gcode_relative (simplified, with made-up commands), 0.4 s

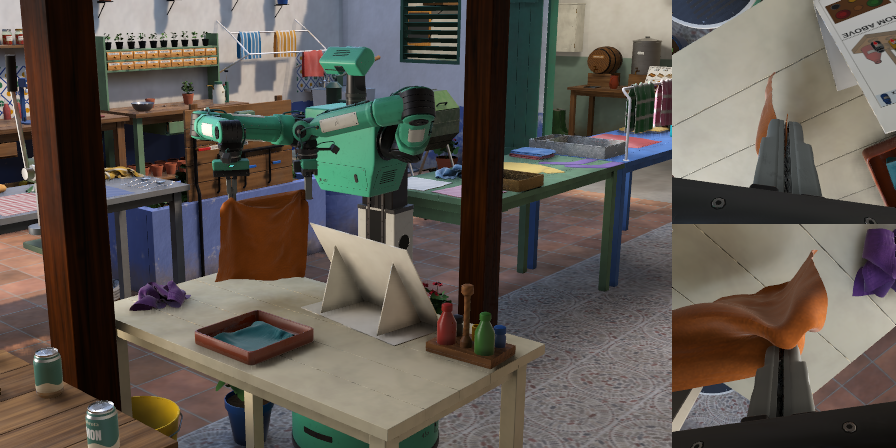R 642 -19 328, -1 -1 -100, 77 -64 0, 2. L 459 136 327, -1 1 -100, 64 77 0, 2. Base. Camera 2436 1947 887, -74 -63 -24, -65 76 -1

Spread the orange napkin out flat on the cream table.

T1 G91 G1 X11.5 Y56.4 Z-16.3 A0.2 B0.1 C14.4 S0.0
T2 G91 G1 X-20.6 Y5.9 Z-16.7 A0.0 B0.0 C14.3 S0.0
